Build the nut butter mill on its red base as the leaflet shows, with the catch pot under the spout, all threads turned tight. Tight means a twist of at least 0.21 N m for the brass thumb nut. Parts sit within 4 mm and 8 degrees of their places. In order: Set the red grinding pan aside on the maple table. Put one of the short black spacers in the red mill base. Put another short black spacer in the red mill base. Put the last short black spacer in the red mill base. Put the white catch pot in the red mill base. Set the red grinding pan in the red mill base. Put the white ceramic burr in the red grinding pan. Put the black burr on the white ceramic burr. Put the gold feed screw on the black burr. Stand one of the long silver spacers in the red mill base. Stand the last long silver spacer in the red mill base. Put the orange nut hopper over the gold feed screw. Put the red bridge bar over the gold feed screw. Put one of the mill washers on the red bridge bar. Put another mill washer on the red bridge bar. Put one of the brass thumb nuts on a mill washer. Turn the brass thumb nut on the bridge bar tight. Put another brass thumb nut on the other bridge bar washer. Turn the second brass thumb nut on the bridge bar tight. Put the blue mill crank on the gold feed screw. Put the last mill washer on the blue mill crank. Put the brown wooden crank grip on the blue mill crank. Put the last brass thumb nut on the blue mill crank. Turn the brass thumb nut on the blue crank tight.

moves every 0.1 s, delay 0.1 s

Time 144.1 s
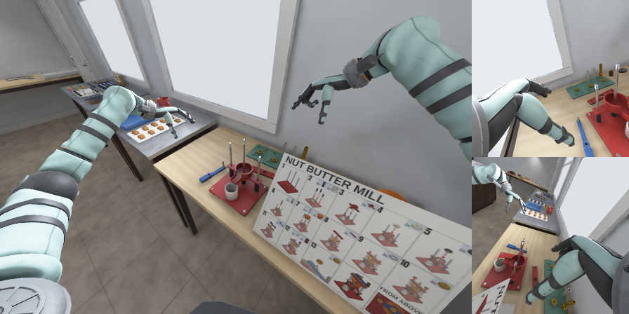C540 R546549355465592485454497589061t513489603i513589604m505537566e597543281 L447575385549586489452517414081t513509603i520413605m505412606e393567305 E514535

R503500497t500503501i499497501
R508505494t500505501i499495501
R515511490500501500500t500504501
R525518486t500505501i500495501
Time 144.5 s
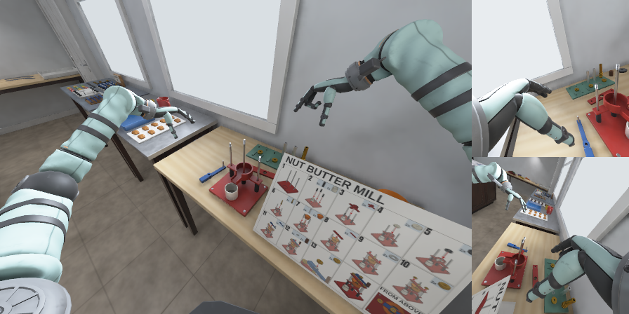C540 R549551354465592485454497589055t513493604i513585605m505537563e599544280 L447575385549586489452517414081t513509603i520413605m505412606e394567305 E514535

R531523482499501501500t499505501i500495501m500500499
R535527479499502501500t500513502i501487502m500500498
R537530478499502500500t500501500i500499500m499500500
R537531478499502500500t500507501i500494501m500500499
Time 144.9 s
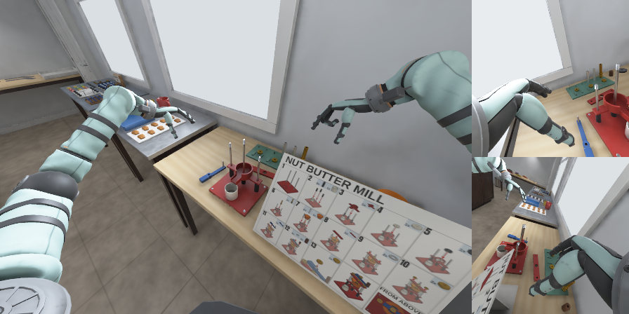C540 R562562347464592485457497590042t513501606i513576607m505537562e610551271 L446575385549586489452517414081t513509603i520413605m505412606e393567305 E514535

R537530478499502501500t500496499i500506499m500500501
R537530478t500502500i500498500m501500500
R538530478499501500500t500507500i500492500m500500498
R537530478498502500500t501513500i501486500
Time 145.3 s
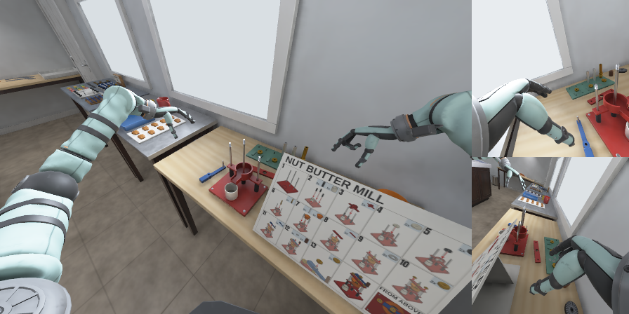C540 R578576337462592486459497591042t513502606i513576606m506537562e620560257 L446575385549586489452517414081t513509603i520413605m505412606e393567305 E514535

R537531478499502500500t500494499i500507499m500500501
R537530479499502500500t500490499m500500502
R536530479499502500500
R536531478499502500500
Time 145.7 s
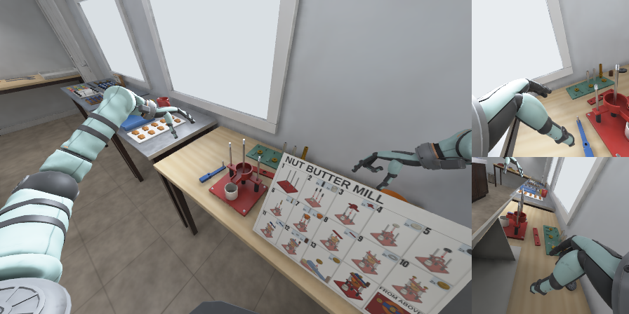C540 R596592327461591486462499593046t513499605i513580606m505537562e626567241 L446575385549586489452517414081t513509603i520413605m505412606e393567305 E514535

R536532479
R533535481499501500500
R527539483499502500500
R519544488
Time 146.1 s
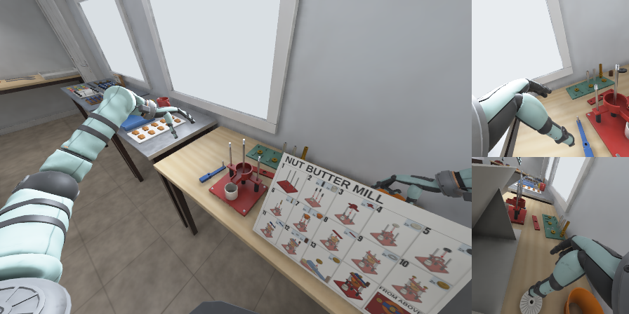C540 R609605320461591486464499593049t513497605i513581606m505537562e627571234 L446575385549586489452517414081t513509603i520413605m505412606e393567305 E514535

R511546493
R505544496
R501538498
R499528499
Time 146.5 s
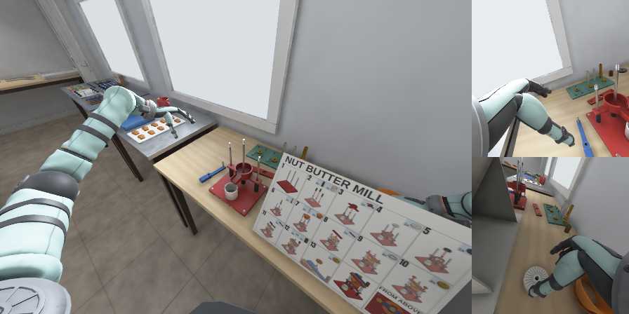C540 R614628317460591485465500594049t513497605i513581606m505537562e624582232 L446575386549586489452517414081t513509603i520413605m505412606e393567305 E514535

R499517499
R499508499
hold
hold
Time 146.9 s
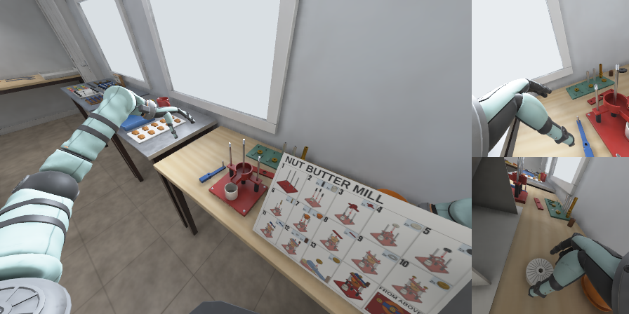C540 R613633317460591485465500594049t513497605i513581606m505537562e622585233 L446575385549586489452517414081t513509603i520413605m505412606e393567305 E514535

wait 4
R500497498
hold
hold
R499498499
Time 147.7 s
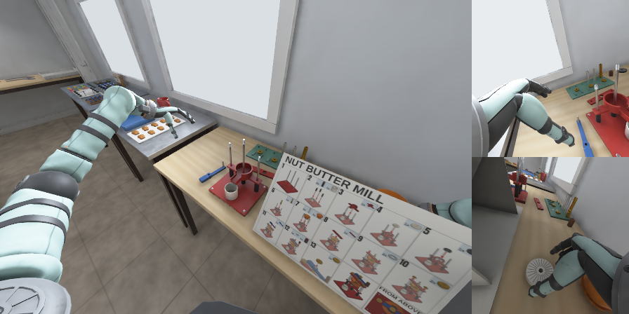C540 R613632317461591485465500594049t513497605i513581606m505537562e623585232 L446575385549586489452517414081t513509603i520413605m505412606e393567305 E514535

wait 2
R496505500
R494512501
R495515500
R498513499
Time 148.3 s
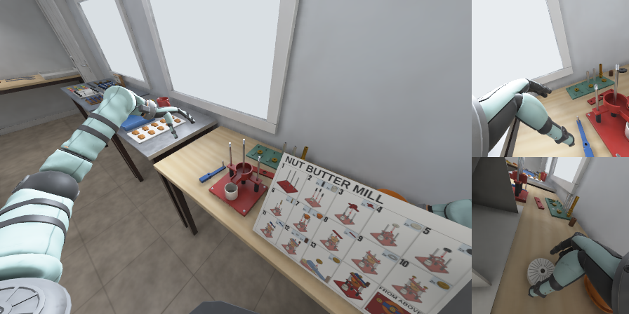C540 R612635317461591486465500594049t513497605i513581606m505537562e622586233 L447575386549586489452517414081t513509603i520413605m505412606e393567305 E514535

R499507499
hold
hold
hold
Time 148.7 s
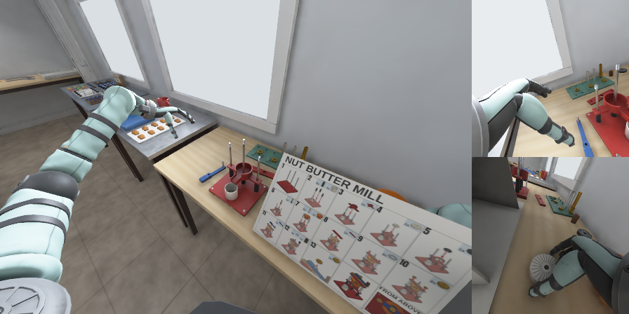C540 R612639317461591485465500594049t513497605i513581606m505537562e621588233 L447575385549586489452517414081t513509603i520413605m505412606e393567305 E514535

Rt500504500i500496500
hold
Ri500496500
Rt500503500i500497500
Rt500503500i500496500
Rt500503500
Rt500503500i500497500
Ri500496500
Rt500503500
Ri500496500
Rt500499500i500496500
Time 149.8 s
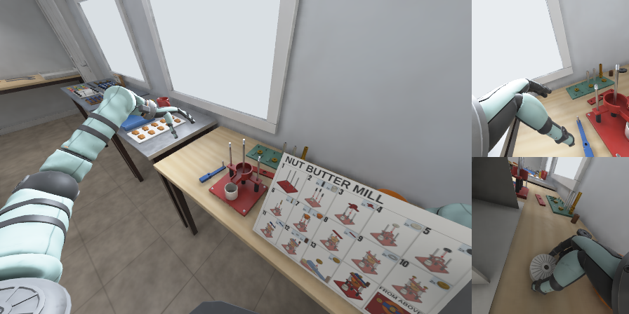C540 R612639317461591485465500594035t513506605i513570606m505537562e621588233 L447575385549586489452517414081t513509603i520413605m505412606e393567305 E514535

Rt500499500i500499500
Rt500506500i500495500m500500499
Rt501512500i501489499m500500497
Rt500515499i501486498
Ri501486498m500500497
R500495499t500516499i501485498m500500497
R500489499
R500484499m500500497
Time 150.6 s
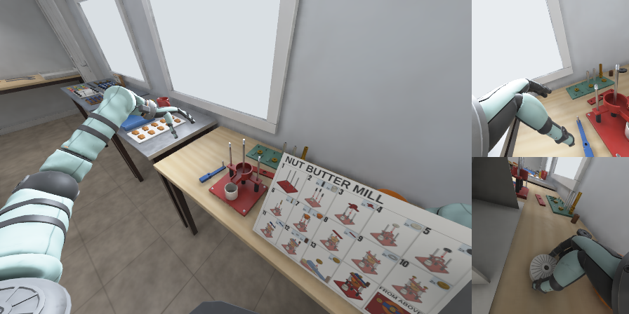C540 R612639317461591485465500594033t513507605i513568605m505537558e621588233 L446575385549586489452517414081t513509603i520413605m505412606e393567305 E514535

R499482499
R500484499
R500491499500500501500m500500498
hold
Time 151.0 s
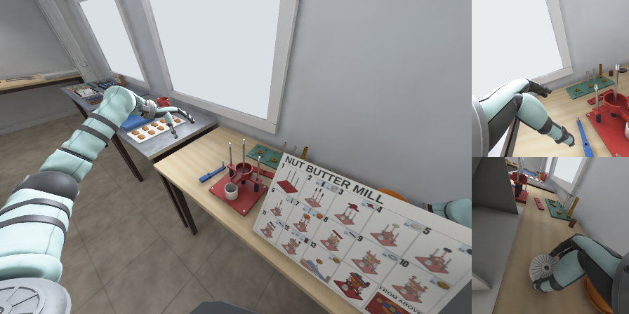C540 R612633317461591486465500594033t512507605i513568605m505537555e622585232 L446575385549586489452517414081t513509603i520413605m505412606e393567305 E514535

hold
R499488499t502515499m500501499
R499476499
R500464499
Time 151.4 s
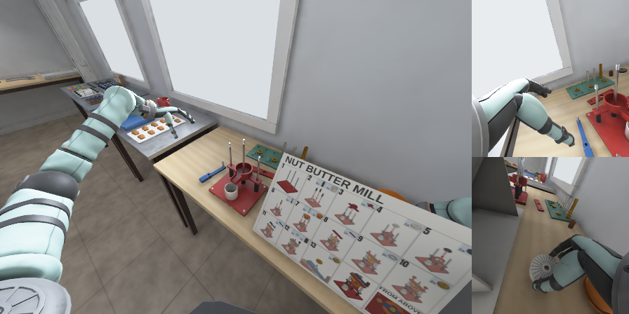C540 R612630317460590485465500594033t512507605i513568605m505537554e623584232 L446575385549586489452517414081t513509603i520413605m505412606e393567305 E514535

R499454499
R497448500499501500500
R494446503499502500500
R486448509500504500500
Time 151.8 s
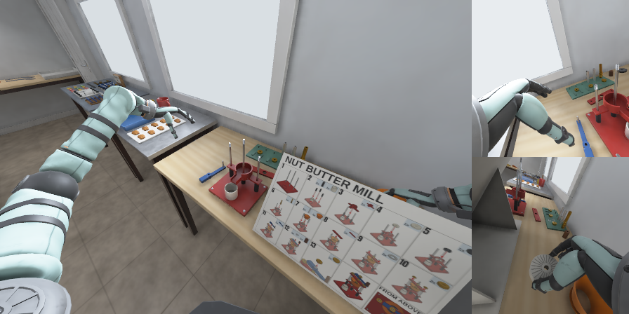C540 R611612318460591485466500594033t513507605i513568605m505538553e626575231 L446575385549586489451517414081t513509603i520413605m505412606e393567305 E514535

R477453515500506500500
R468462521500509500500
R461471525500512500500
R458477527501513500500
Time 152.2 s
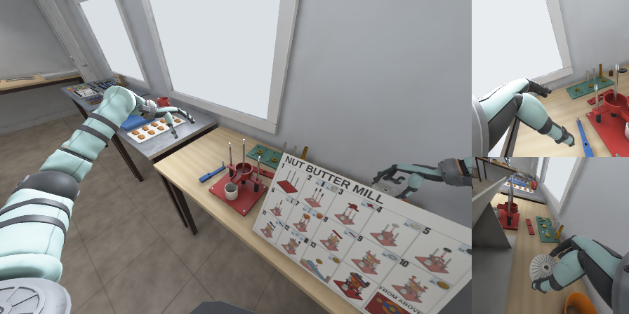C540 R600591326459591489477501597033t513507605i513568605m505538553e627564238 L447575386549586489452517414081t513509603i520413605m505412606e393567305 E514535

R457479528501513501500
R456480529501513501500
R456481529500513500500
R457481528500513500500
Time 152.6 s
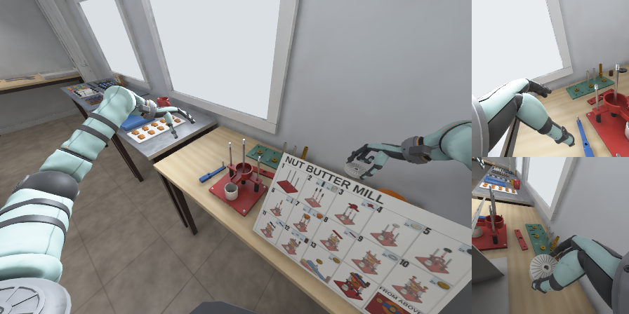C540 R584584338458591497494501600033t513507605i513568605m505538553e624562247 L447575385549586489452517414081t513509603i520413605m505412606e393567305 E514535

R456480528501513500500
R456480528501513500500t500516498m500500499
R456481528500513500500
R456481528500513500500
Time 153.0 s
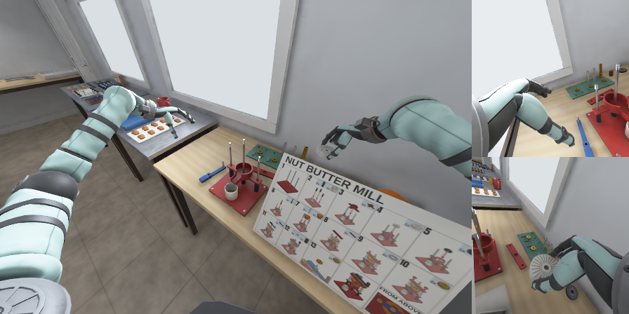C540 R563575352458591505516501599033t513507605i513568605m505538553e613555267 L447575385549586489452517414081t513509603i520413605m505412606e393567305 E514535

R455482528501513499500
R453485524501513499500
R450488520500514500500
R448493515500514500500
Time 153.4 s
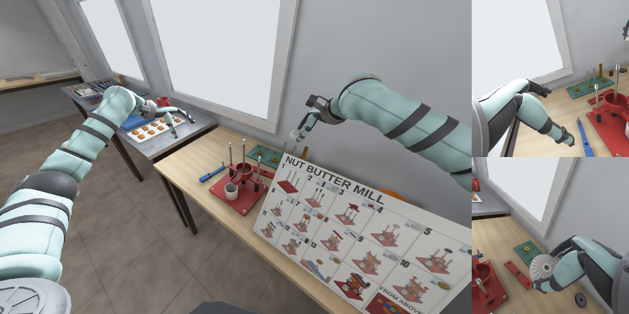C540 R545569363460591512533501595033t512507605i513568605m505538552e601549279 L447575385549586489452517414081t513509603i520413605m505412606e393567305 E514535

R446498510501514499500
R445502505501513499500
R446505501500513500500
R450506500500512500500
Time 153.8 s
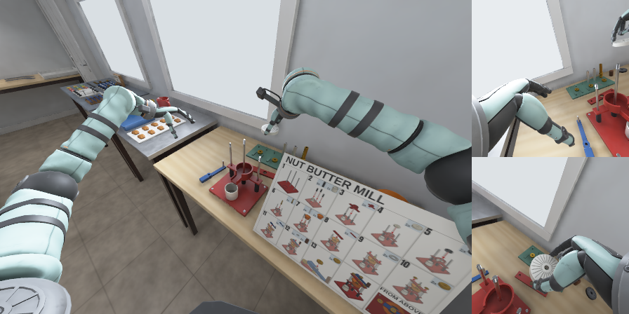C540 R522568369464591520551501586033t512507605i513568605m505538552e580544290 L447575385549586489452517414081t513509603i520413605m505412606e393567305 E514535

R457507499501510500500
R473510498501506500500
R489512498500503500500
R499508498
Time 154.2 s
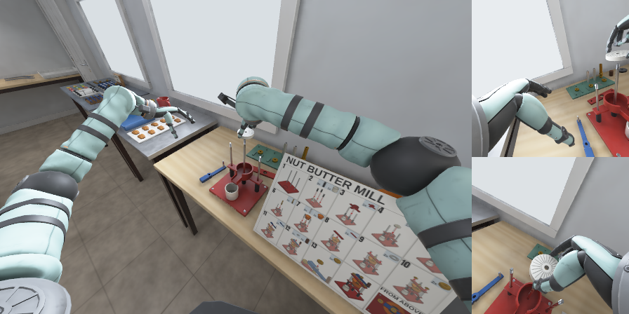C540 R505572370468591525563501577033t512507605i513568605m505538552e562543294 L447575385549586489452517414081t513509603i520413605m505412606e394567305 E514535

R501502498
hold
hold
hold
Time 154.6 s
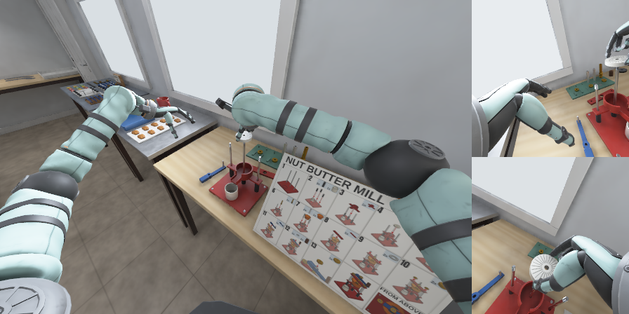C540 R503575370468591525564501577033t512507605i513568605m505538552e561544294 L447575385549586489451517414081t513509603i520413605m505412606e393567305 E514535

hold
hold
R503498498
hold
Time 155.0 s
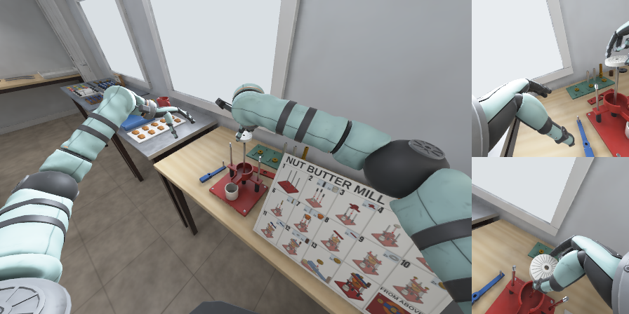C540 R504575370468591525564501577033t512507605i513568605m505538552e561544294 L447575385549586489452517414081t513509603i520413605m505412606e394567305 E514535

hold
R501498498
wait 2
R502498497500500499500
R502499496500500498500
hold
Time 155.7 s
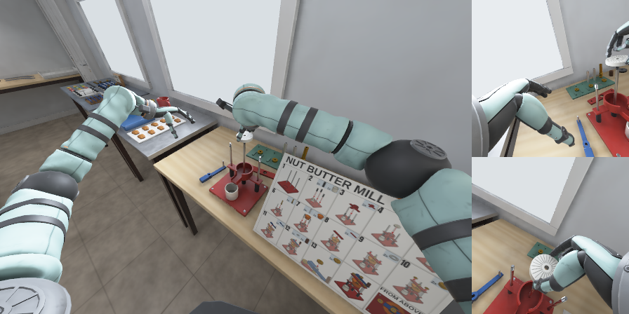C540 R504575370469592525564501577033t512507605i513568605m505538552e561544294 L447575385549586489452517414081t513509603i520413605m505412606e394567305 E514535

R501500497
R501501498
R501501498
R501501498
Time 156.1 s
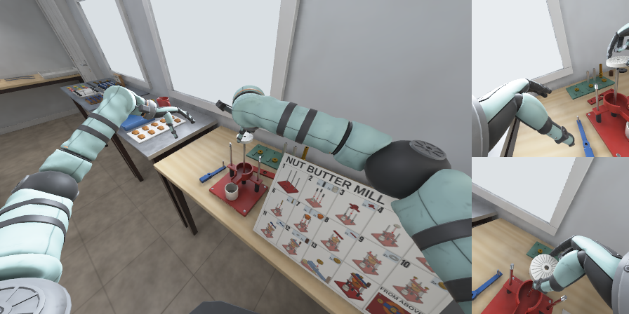C540 R504576369470592525564500577033t512507605i513568605m505538552e562545294 L447575385549586489452517414081t513509603i520413605m505412606e394567305 E514535

R501502498
hold
hold
hold
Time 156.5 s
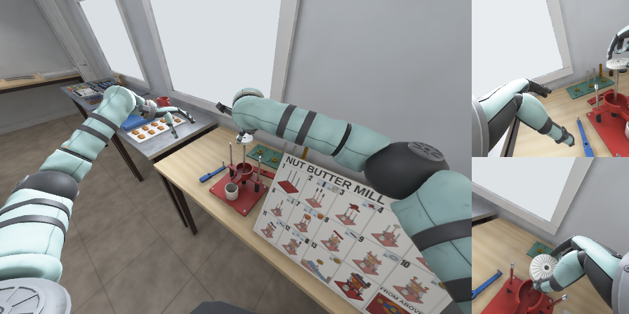C540 R504577369470592525564500577033t512507605i513568605m505538552e562545294 L447575385549586489452517414081t513509603i520413605m505412606e394567305 E514535

R501499498
hold
hold
hold
R501507498
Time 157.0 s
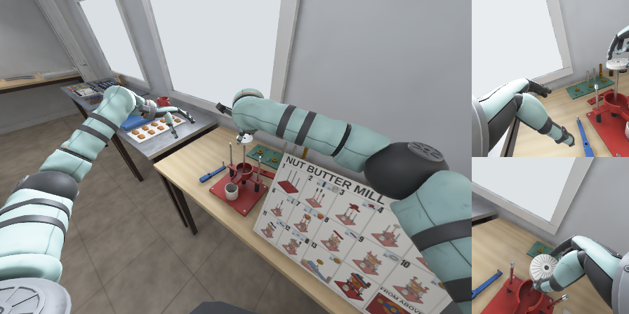C540 R504577369470592525564500577033t512507605i513568605m505538552e562545294 L447575385549586489452517414081t513509603i520413605m505412606e394567305 E514535

R501518498
R501529499
R501538499
R501542498
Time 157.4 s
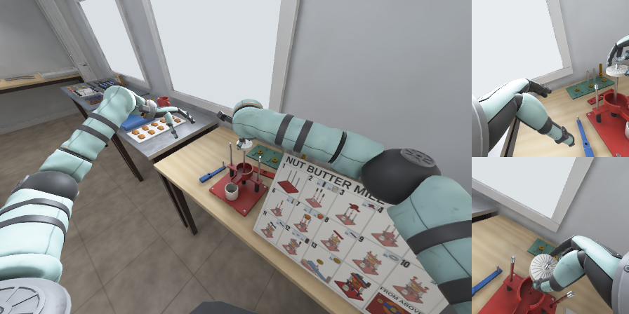C540 R504587369470592525564500577033t512507605i513568605m505538552e562553294 L447575385549586489452517414081t513509603i520413605m505412606e394567305 E514535

R501542498
R501537498e497519498
R501531498e497515498
R501522498t502515499e496512499
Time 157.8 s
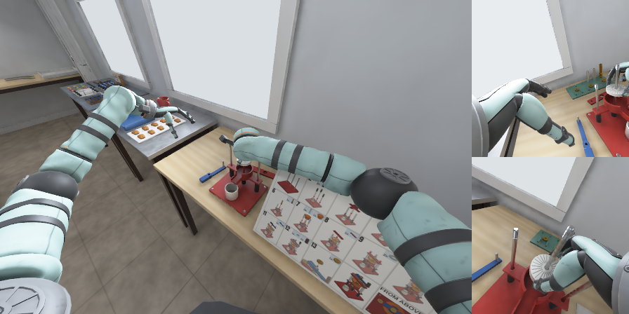C540 R504604369470592525564500577033t512507605i513568605m505538552e562560293 L447575385549586489452517414081t513509603i520413605m505412606e394567305 E514535

R501513498
R501505498
hold
hold
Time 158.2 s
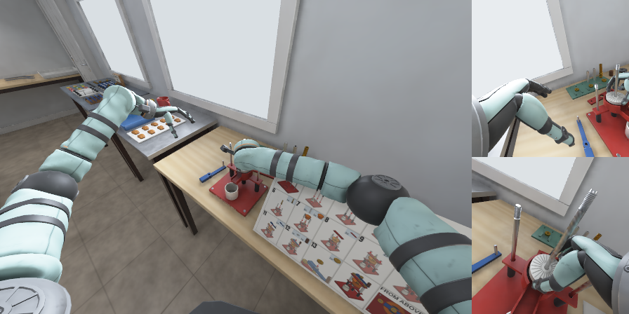C541 R504611369470592525564500577033t513507605i513568605m505538552e561563293 L447575385549586489452517414081t513509603i520413605m505412606e394567305 E514535

hold
Rt500508500i500492500
Rt499500500i500499500
Rt500499500i500501500
Rt500498500i500501500
Ri500502500
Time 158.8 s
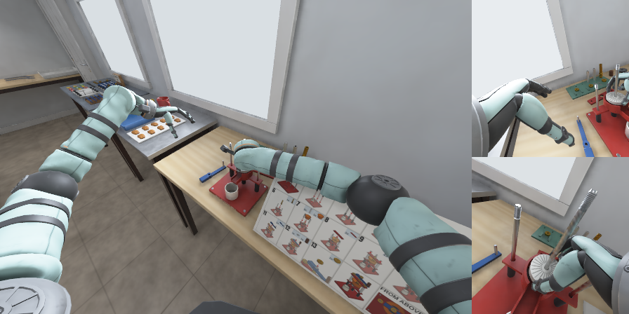C540 R504611369470592525564500577036t513505605i512569606m505538552e561563293 L447575385549586489452517414081t513509603i520413605m505412606e394567305 E514535

Rt500498500i500503500m500500501
Rt500494500i500509500m500499504
Rt500496500m500498506
Rm500499507
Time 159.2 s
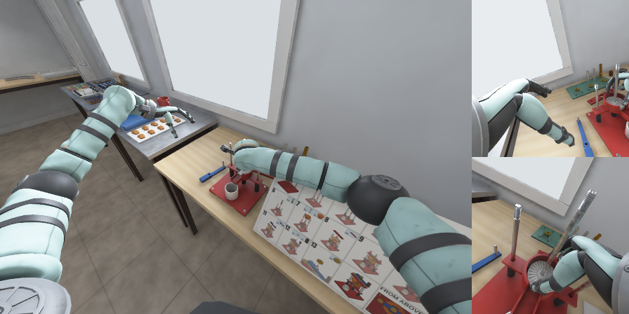C540 R504611369470592525564500577040t513503605i512573606m505537554e561563293 L447575385549586489452517414081t513509603i520413605m505412606e394567305 E514535

Rm500500505
Rm500501504
hold
hold
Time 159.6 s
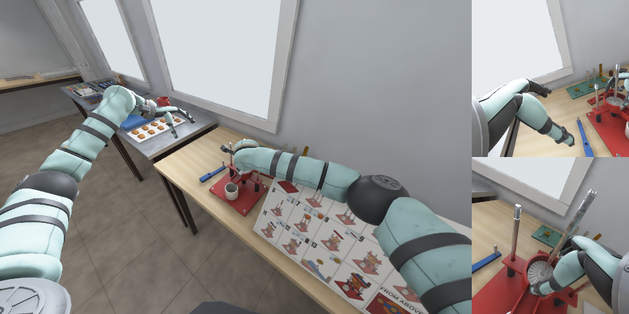C540 R504611369470592525564500577045t513500605i512579606m505537561e561563293 L447575385549586489452517414081t513509603i520413605m505412606e394567305 E514535

R501489499 L501498494500498500500
R502478499 L501498489500496500500
R510468498501498500500 L500497485500494500500
R518461498501497500500 L500497482500492500500
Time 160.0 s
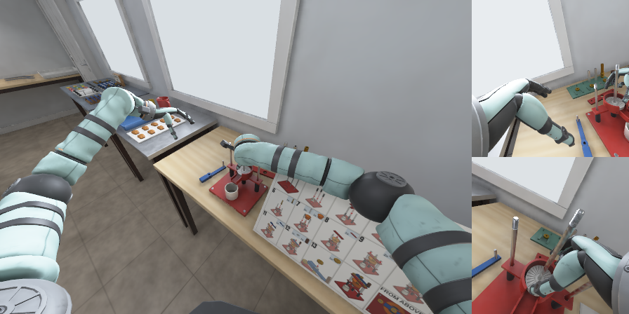C541 R505605369470592525564500577045t513500605i512579606m505537562e562561293 L447575382550586491455517412081t513509603i520413605m505412606e391567302 E514535

R525456498500497501500 L501497478501491500500
R530455498500496501500e527477496 L501497476500491500500
R534456498500496501500 L501497478500491500500
R536458498500496501500 L501498481500492500500
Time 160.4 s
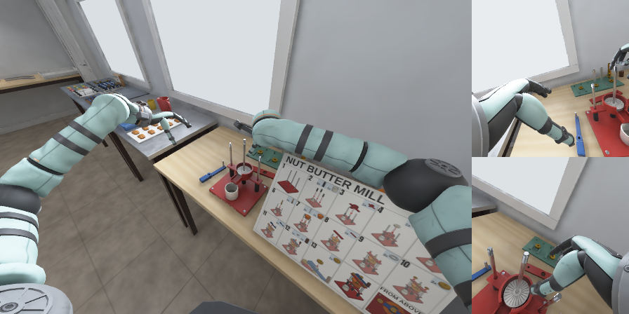C540 R518585369467591524559500581045t513500605i512579606m505537562e577551291 L447575373550586500470517406081t513509603i520413605m505412606e381565292 E514535

R538461498500496500500 L501500486500495500500
R540462499500496500500 L501501491500497500500
R542464499500496501500 L501500495
R543466498500497501500
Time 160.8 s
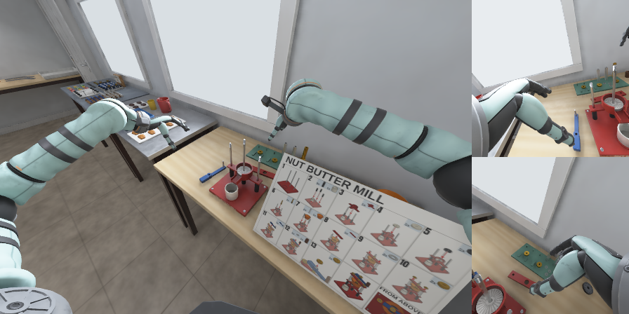C540 R533570369465591522554500584045t513500605i512579606m505537562e586545288 L447575370550586503475517405081t513509603i520413605m505412606e378563289 E514535

R540468498500497500500
R535471498500497500500
R526479498
R518488498500499500500
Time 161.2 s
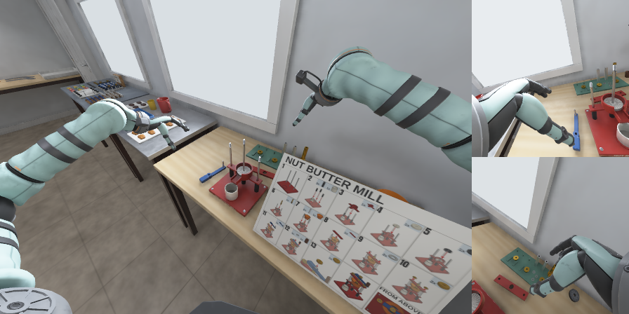C540 R549558369464591521551501586045t513500605i512579606m505537562e595541282 L447575370550586502475517405081t513509603i520413605m505412606e377563288 E514535

R510494498501499500500
hold
hold
hold
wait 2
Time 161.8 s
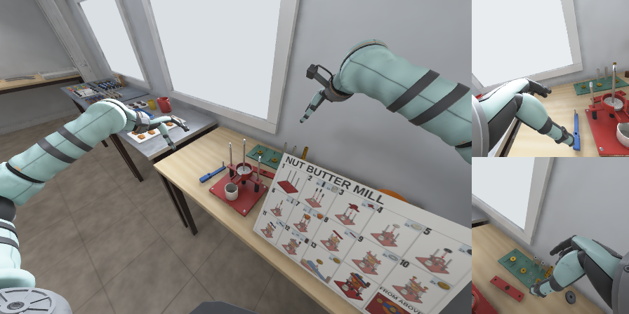C540 R552556368463591521550500587045t513500605i512579606m505537562e598540280 L447575370550586502475517405081t513509603i520413605m505412606e377563288 E514535

R500499499
hold
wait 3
R503498497 L502498499 B500500501
R504498497 L504498499 B500500503
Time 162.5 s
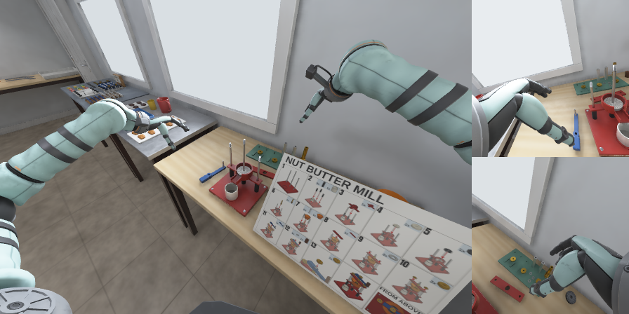C540 R552556369463591521550500587045t513500605i512579606m505537562e598540280 L447575370550586502475517405081t513509603i520413605m505412606e377563288 E514535

R506499496500501500500 L505498500500501500500 B500500504
R507499496 L506498500 B500500506
R508499495500502500500 L508498500500501500500 B501501507
R509498494 L510498501500502500500 B501501508
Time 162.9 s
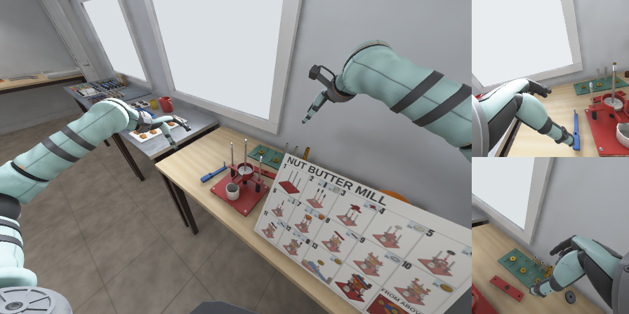C540 R554556368464591521550500586045t513500605i512579606m505537562e599540279 L448575370551586502474517405081t513509603i520413605m505412606e378564290 E514535

R511498494500502500500 L511499502500502500500 B500501509
R513498493500502501500 L512498501500502500500 B500500511
R513498491500502501500 L514498500500502500500 B501500512
R515498491500503500500 L516498501501503500500 B501501514
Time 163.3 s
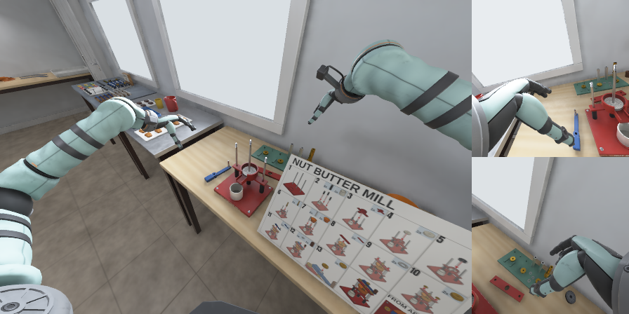C540 R558556365464591522553500585045t513500605i512579606m505537562e603540276 L453576371550586500471517406081t513509603i520413605m505412606e381565293 E514535

R516499492500503500500 L517498502500503500500 B501501515
R516499491500503500500 L517499502500503500500 B501501516
R517499489500503500500 L518498502500503500500 B501501516
R519498488500504500500 L520498501500503500500 B501501517
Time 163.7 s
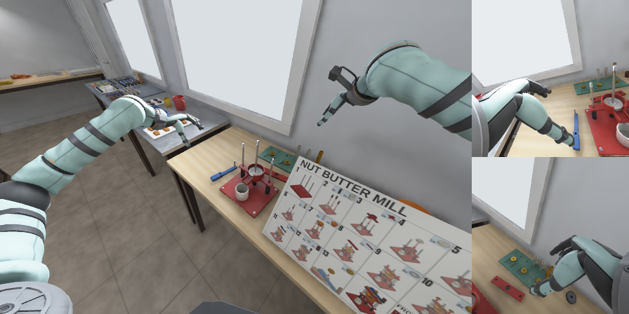C540 R565556362465590524557500582045t513500605i512579606m505537562e607540273 L460576372550586498467517407081t513509603i520413605m505412606e385566298 E514535

R520498487500504500500 L521498501501504500500 B501501519
R520499486500504500500 L522498501501504499500 B501501520
R520499486499504500500 L523498501500504499500 B501501520
R521498486499504500500 L523498501500504500500 B501501521
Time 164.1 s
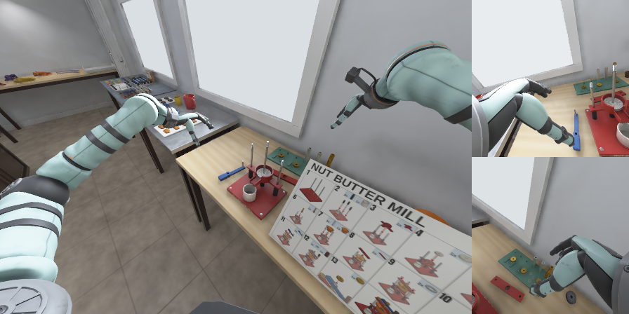C540 R574556357466590526562500578045t513500605i512579606m505537562e613540266 L470575373551586495461517409081t513509603i520413605m505412606e392568304 E514535

R521498485500504500500 L524499501500504500500 B501501522
R521499484500504500500 L525498500500504500500 B501502522
R522499483500505500500 L525498499501505500500 B501502523
R522498482500505500500 L525498499501505500500 B501501524
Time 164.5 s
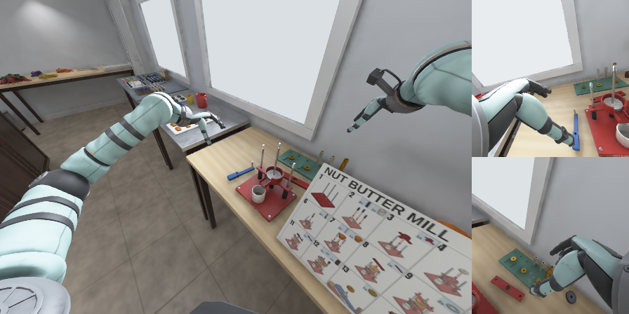C540 R582556351468591528566501575045t513500605i512579606m505537562e617539259 L479575374550586492456517412081t513509603i520413605m505412606e398569308 E514535

R521498482500504500500 L526499499500504500500 B501501524
R522498481500504500500 L527498499500504500500 B502501524
R522499481499505500500 L527498498500505500500 B502501524
R521499481499505500500 L527498498500505500500 B501502524
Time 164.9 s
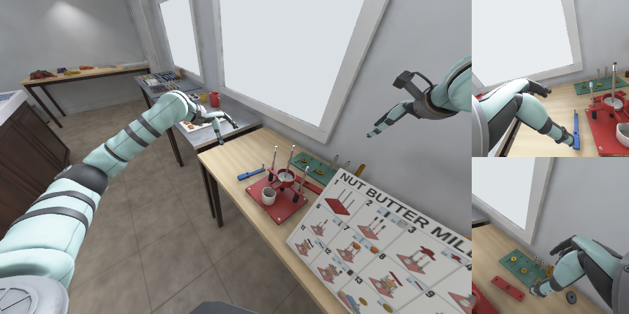C540 R592556344470590530571500570045t513500605i512579606m505537562e622538250 L491575374549586488450517415081t513509603i520413605m505412606e406569314 E514535

R520499480500505500500 L526499497500505500500 B501502524
R519498479500505499500 L525498496501505499500 B501501525
R519497479500505499500 L526498496501504499500 B501501525
R520498479500505500500 L526498495500504500500 B502502524
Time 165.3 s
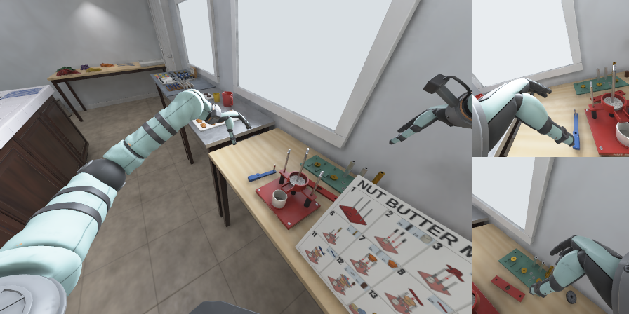C540 R601556335473591532577500564045t513500605i512579606m505537562e626537240 L503575373548586484443517419081t513509603i520413605m505412606e415569317 E514535

R519499479500504500500 L526498495500505500500 B502502524
R518499480499504500500 L525499496500505500500 B501501524
R517498480499505500500 L524499495500504500500 B501501523
R516498478500505500500 L523498493501504500500 B501501522
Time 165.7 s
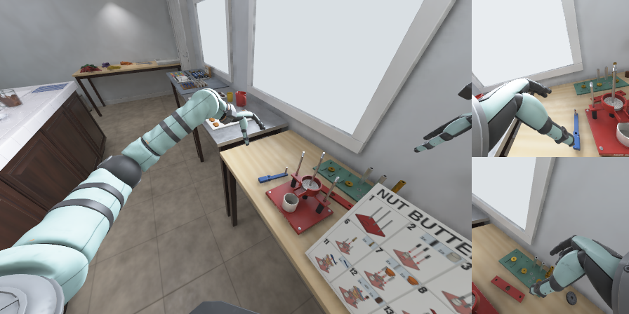C540 R610556327475591534581500559045t513500605i512579606m505537562e627534229 L514575371547586481438517424081t513509603i520413605m505412606e425569320 E514535

R515498479500504500500 L522498493501504499500 B501501522
R514498480500504500500 L522499494500504499500 B501501522
R514498481500504500500 L521498494500504500500 B501501521
R513498481500504500500 L520498494500504500500 B501501520
